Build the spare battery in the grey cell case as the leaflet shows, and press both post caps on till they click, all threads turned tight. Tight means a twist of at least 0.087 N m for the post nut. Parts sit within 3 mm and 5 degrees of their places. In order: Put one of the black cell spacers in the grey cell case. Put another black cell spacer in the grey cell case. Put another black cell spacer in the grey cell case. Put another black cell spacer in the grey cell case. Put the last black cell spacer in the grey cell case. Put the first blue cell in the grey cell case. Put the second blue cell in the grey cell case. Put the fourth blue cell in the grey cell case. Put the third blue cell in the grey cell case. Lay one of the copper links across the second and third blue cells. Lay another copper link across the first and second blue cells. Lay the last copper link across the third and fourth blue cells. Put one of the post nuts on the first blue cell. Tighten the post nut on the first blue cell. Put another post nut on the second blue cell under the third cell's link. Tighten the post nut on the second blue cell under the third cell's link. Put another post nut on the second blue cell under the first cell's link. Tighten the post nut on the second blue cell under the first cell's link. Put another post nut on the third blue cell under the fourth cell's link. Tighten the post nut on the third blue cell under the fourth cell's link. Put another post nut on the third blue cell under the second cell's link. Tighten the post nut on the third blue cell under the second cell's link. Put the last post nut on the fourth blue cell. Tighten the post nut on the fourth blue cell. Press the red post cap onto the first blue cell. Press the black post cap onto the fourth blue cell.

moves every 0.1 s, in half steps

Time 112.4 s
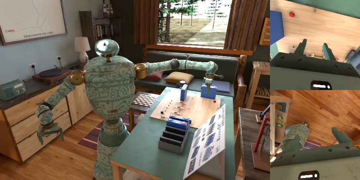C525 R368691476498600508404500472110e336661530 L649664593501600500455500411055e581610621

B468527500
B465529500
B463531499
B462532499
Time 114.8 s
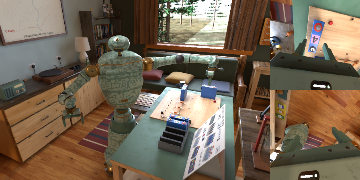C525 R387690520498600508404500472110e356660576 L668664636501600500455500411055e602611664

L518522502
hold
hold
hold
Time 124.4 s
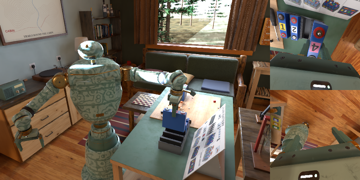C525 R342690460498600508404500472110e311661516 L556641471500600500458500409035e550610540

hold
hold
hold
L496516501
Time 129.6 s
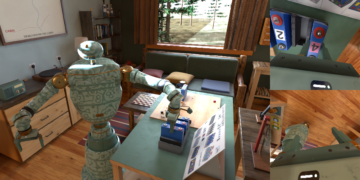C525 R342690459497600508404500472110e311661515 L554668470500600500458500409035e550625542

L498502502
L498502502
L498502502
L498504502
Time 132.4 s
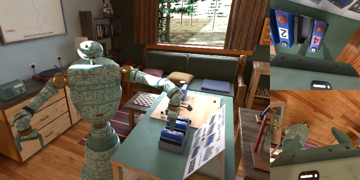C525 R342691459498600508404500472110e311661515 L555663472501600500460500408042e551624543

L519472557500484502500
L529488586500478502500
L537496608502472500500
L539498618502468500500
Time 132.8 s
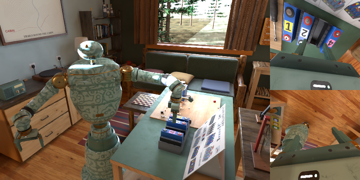C525 R342690460498600508404500472110e311661515 L561661490501600500477500403055e557621559

L538498624502466500500
L539500622502468502500
L539500622502468502500
L541498622502466502500
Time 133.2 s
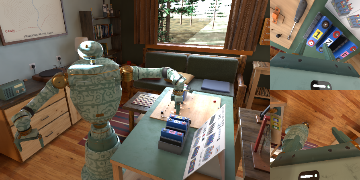C525 R342690460498600508404500472110e311661515 L569661515500600500500500400055e560616584

L541498622500466500500
L541498622500466500500
L541498622502466500500
L541498622502466502500e460468592
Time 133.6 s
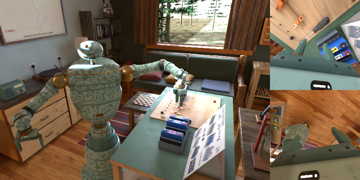C525 R342690460498600508404500472110e311661515 L578661541500600500525500403055e554607608

L539498620500468502500
L539498620500468500500
L539498618502468500500
L539498618502468500500e456488557
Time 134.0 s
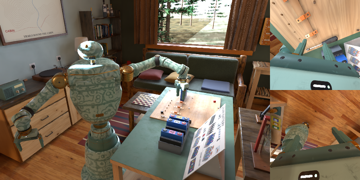C525 R342690460498600508404500472110e311661515 L586660566500600500547500412055e545602624

L541500620500466500500e457494553
L541500620500466500500e462496544
L541498618500468500500e467496534
L541498620502468500500e470498528
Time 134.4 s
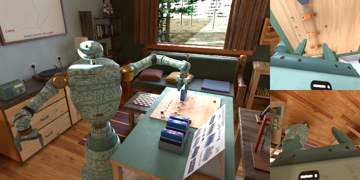C525 R342690460498600508404500472110e311661515 L595660591500600499567499425055e537601633

L541498618502468500500e479502520
L541498620502468498500
L541500620500468498500
L541500618500468498500
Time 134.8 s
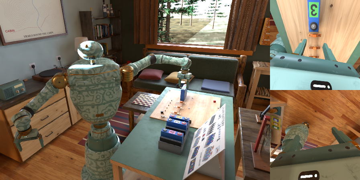C525 R342690460498600508404500472110e311661515 L603660617500600499582500443055e533602637

L539500608500470500500
L533506589502474500500
L524516566502480498500
L515526538502490498500
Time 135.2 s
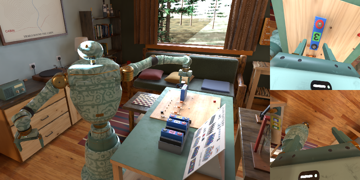C525 R342690460498600508404500472110e311661515 L609663634500600499591500458055e536604634

L508530517502496498500
L503522504
L502508500
L500500500500500500500
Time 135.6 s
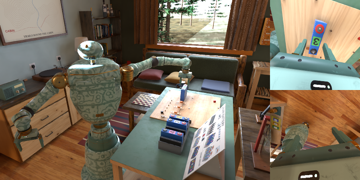C525 R342690460498600508404500472110e311661515 L610666635500600500591500459055e537607634

hold
hold
hold
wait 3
L502500498
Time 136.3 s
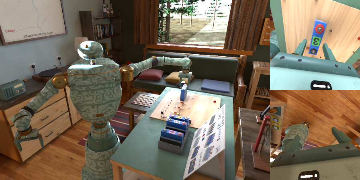C525 R342690460498600508404500472110e311661515 L610666635500600500591500459055e537607634

hold
hold
hold
L504514502
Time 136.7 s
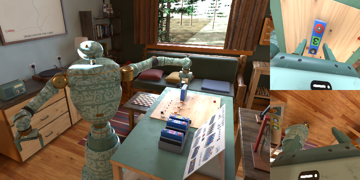C525 R342690460498600508404500472110e311661515 L610667635500600500591500459055e538607633

L506528503
L506534501
L502530500
L500524500
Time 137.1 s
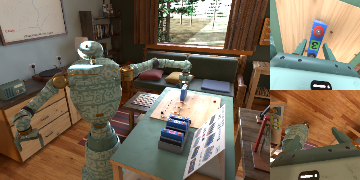C525 R342690460498600508404500472110e311661515 L611673635500600500591500459055e539610632

L500518500
hold
hold
hold
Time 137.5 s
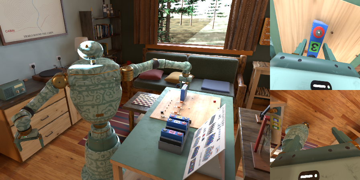C525 R342690460498600508404500472110e311661515 L611675635500600500591500459055e539611632

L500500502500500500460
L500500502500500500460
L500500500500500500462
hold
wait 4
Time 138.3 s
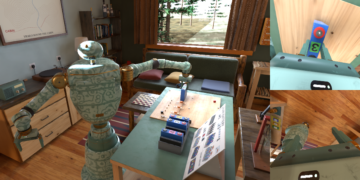C525 R342690460498600508404500472110e311661515 L611675636500600500591500459035e539611632

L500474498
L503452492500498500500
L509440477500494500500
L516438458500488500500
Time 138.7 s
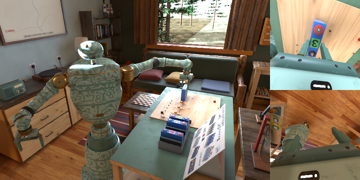C525 R342690460497600508404500472110e311661515 L612668633500600500592500461038e540608631

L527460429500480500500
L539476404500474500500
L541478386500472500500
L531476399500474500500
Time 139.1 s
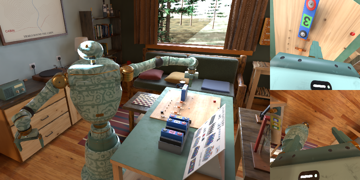C525 R342690460497600508404500472110e311661515 L619661615500600500597500477000e547604622

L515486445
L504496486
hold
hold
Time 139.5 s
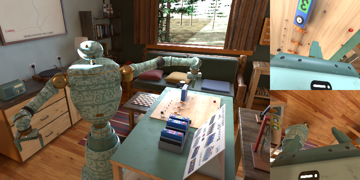C525 R342690460497600508404500472110e311661515 L621659608500600500599500483000e549603618

L500500500
hold
L500500502500500500540
L500498500500500500540
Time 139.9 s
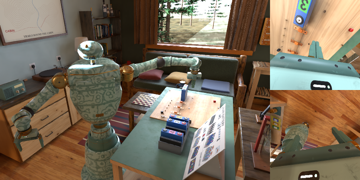C525 R342690460498600508404500472110e311661515 L621659608500600500599500483015e549603618

L500498500500500500540
L500500500500500500526
hold
hold
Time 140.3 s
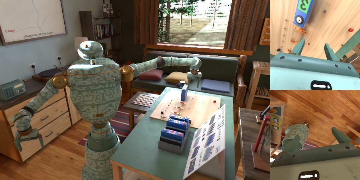C525 R342690460498600508404500472110e311661515 L621659608500600500599500483066e549603618

hold
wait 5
L488500527500506500490
L478500558500514500500
L468502591500522500500
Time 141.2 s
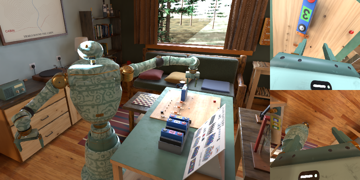C525 R342690460498600508404500472110e311661515 L619659616500600500597500476056e547603621

L462504606500526500500
L463510600500524500500
L469516581500520500500
L482526548500512500500
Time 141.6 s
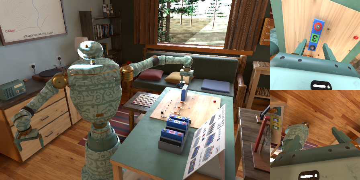C525 R342690460498600508404500472110e311661515 L612662635500600500592500461056e539605631

L491534525500506500500
L497524510
L499508504
hold
hold
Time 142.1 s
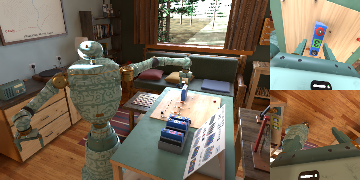C525 R342690460498600508404500472110e311661515 L611666637500600500591500459056e538607633

hold
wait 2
L505510493
L508524487500498500500
L507532489
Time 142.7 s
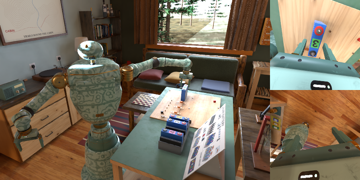C525 R342690460498600508404500472110e311661515 L612669635500600500592500460056e539608632

L502534496
L500528500
L500520500
hold
